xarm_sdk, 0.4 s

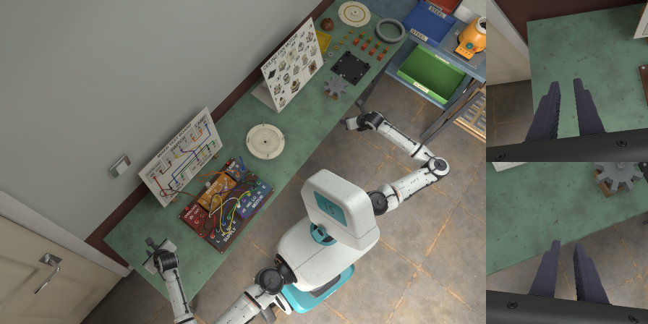R 434 -533 191, 49 -13 -86, -26 -97 0, 20. L 429 522 191, 49 12 -87, 26 -97 1, 20. Base. Camera 20 451 1825, 29 -26 -92, -58 -81 5
right.set_servo_cartesian([434.0, -532.9, 191.2, -179.9, -30.2, -15.0])
right.set_gripper_position(135)
left.set_servo_cartesian([429.1, 522.3, 190.9, 179.5, -30.1, 15.4])
left.set_gripper_position(134)
base.move(0.0, 0.0, 0.0)

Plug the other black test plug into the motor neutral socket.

right.set_servo_cartesian([434.3, -532.7, 191.1, -179.9, -30.2, -15.0])
left.set_servo_cartesian([430.0, 530.8, 191.7, 179.8, -30.2, 15.3])
